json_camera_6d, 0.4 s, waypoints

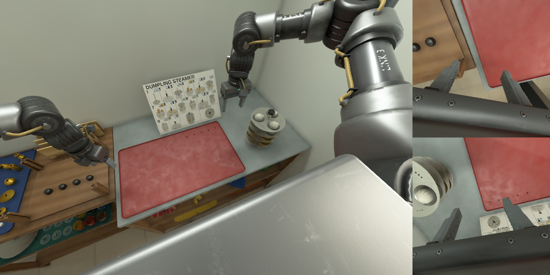R 116 -137 654, 0 58 81, -94 27 -19, 75. L -423 111 608, 0 58 81, 99 12 -8, 75. Base. Head -22 54. Camera 746, 0 -58 -81
{"right": {"position": [0.116, -0.137, 0.654], "rotation": [0.336, 0.765, -0.549, -0.942, 0.274, -0.195], "gripper": 0.075}, "left": {"position": [-0.423, 0.111, 0.608], "rotation": [0.142, -0.803, 0.578, 0.990, 0.116, -0.082], "gripper": 0.075}, "base": [0.000, 0.000, 0.000], "head": [-0.382, 0.948]}

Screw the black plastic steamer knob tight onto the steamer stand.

{"done": true}
